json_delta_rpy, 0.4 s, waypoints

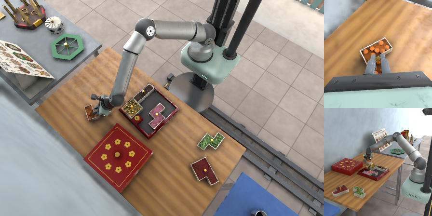R 740 -227 48, 43 -54 -72, -78 -62 0, 12. Base. Camera 835 353 1141, -30 -25 -92, -65 76 0

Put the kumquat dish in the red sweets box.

{"arm": {"position": {"x": -1.3, "y": 1.5, "z": 14.9}, "rotation": {"roll": -0.1, "pitch": 0.0, "yaw": 0.5}, "grip": 0.00}, "base": {"forward": 0.0, "left": 0.1, "turn_left": 0.0}}
